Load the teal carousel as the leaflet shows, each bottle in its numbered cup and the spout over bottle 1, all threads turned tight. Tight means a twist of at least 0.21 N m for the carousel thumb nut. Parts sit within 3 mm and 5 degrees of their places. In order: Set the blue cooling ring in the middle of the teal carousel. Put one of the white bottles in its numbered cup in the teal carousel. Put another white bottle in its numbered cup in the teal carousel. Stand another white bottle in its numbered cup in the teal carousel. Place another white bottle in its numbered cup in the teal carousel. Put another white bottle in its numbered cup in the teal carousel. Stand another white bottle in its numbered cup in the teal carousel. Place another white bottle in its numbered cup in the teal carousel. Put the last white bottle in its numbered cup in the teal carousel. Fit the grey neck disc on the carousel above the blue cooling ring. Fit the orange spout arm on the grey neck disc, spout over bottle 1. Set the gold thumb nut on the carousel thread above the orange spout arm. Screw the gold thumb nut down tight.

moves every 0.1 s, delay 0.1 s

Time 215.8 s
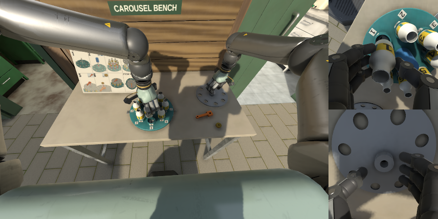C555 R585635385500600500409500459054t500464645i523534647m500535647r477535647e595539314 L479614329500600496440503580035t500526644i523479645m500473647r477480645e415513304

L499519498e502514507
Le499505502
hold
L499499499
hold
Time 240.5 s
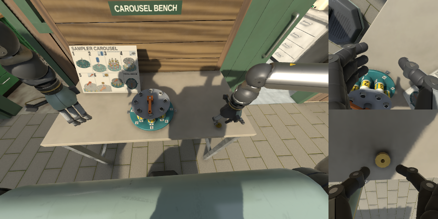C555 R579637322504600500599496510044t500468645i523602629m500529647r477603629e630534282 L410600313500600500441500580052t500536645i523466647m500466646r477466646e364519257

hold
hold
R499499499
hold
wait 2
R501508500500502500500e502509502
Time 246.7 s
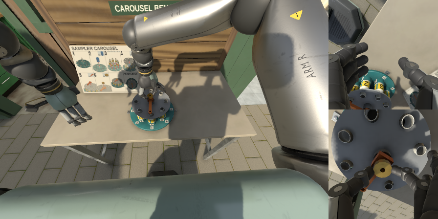C555 R481611349503600503576496565026t500476645i523578645m500520647r477578645e542513313 L410601313500600500441500580052t500536645i523466647m500466646r477466646e365519257

R501501499500504500500
R501500499500511500500m500490497
R501500499500525500500t500505499m500491497
R501500499500541500500i500501500r500501499
R501500499500551500500e496508503
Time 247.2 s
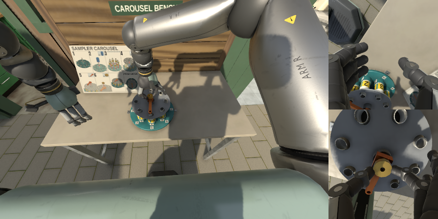C555 R481612349504600502591496542025t500477644i523578645m500520647r477578645e542515314 L410601313500600500441500580052t500536645i523466647m500466646r477466646e365519257

R501500499500554500500t500507498m500490497e496505501
R501500499500554500500t500509497i500499500m500488496r500499500e496503500
R501500500500555500500t500510497m500486495e496501499
R502499500500555500500t500511497i500499500m500485495r500499501e497503501
R503500500500555500500t500512496m500483494e499502501
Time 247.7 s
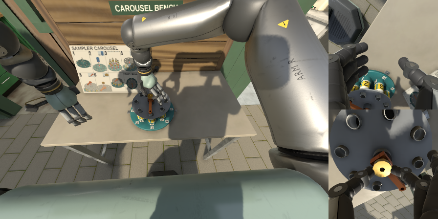C555 R480612349504600498583496445024t500477644i523578645m500519646r477578644e542517315 L410601313500600500441500580052t500536645i523466647m500466646r477466646e365519257

R503500500500554500500t500513496e500502501
R503499500500554500500t500512496m500485494e502504502
R504500499499554500500e503503502
R504500499499555500500e504505503
R505500498499543500500t500511497m500486495
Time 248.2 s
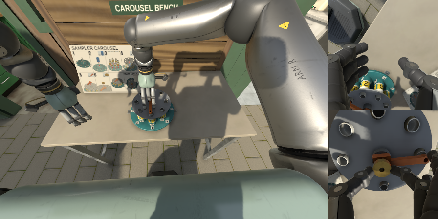C555 R480612349500600496497496400024t500476645i523578645m500518646r477578645e543518316 L410601313500600500441500580052t500536645i523466647m500466646r477466646e365519257

R505500497500521499500
hold
hold
R505500497499499500500t500508498m500490497
R505500497499498500500t500503499m500497499
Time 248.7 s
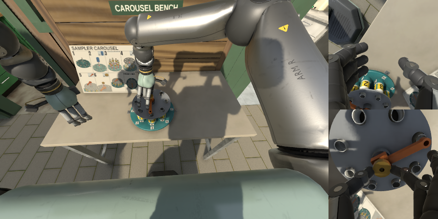C555 R480612349499600497468497405024t500476645i523578645m500518646r477578645e545520316 L410601312500600500441500580052t500536645i523466647m500466646r477466646e365519257

Rt500499500m500501500
R505500497500497499500
R504500497500491500500
R502500498500482500500t500500499m500500499
R502500498500466500500t500498500m500502500
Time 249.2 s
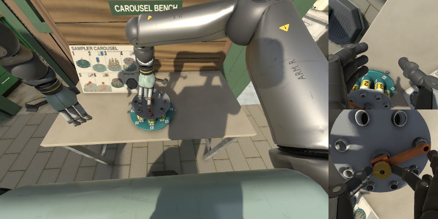C555 R480612349500600496478496402029t500474645i523578645m500521647r477578645e544520317 L410600313500600500441500580052t500536645i523466647m500466646r477466646e365519257

R501499498500453500500t500497500m500503500
R501499498500448500500t500497500
R502499499501447500500t500498500e488484489
R502499499501447500500
R502499499500446500500t500501500i500507497m500502500r500507497
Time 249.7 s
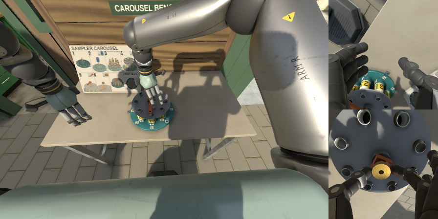C555 R481612349503600497564496423035t500471645i523578645m500523647r477578645e540513313 L410600313500600500441500580052t500536645i523466647m500466646r477466646e365519257

R502499500500446500500i500515492r500514492
R502499500500446500500t500502500i500516490m500502500r500515491e494491493
R502499500500446500500i500513491r500513491e498495496
R502499500500447501500t500501500i500509493r500510492e500498499
R501499500500447501500i500507495r500508494e502500501
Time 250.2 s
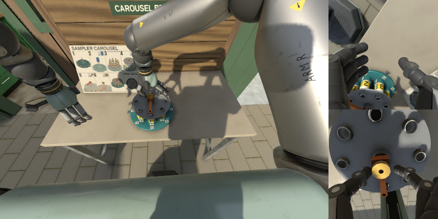C555 R481612350504600501599496515036t500472645i523596635m500526647r477595635e537507308 L410600313500600500441500580052t500536645i523466647m500466646r477466646e365519257

R501499500501447500500i500506495m500498500r500507495e501499500
R501500500501445500500m500495500e501499499
R500499499500449500500
R500498498498463501500m500498500
R500496498497479501500t500509498i500498502m500490497r500499500
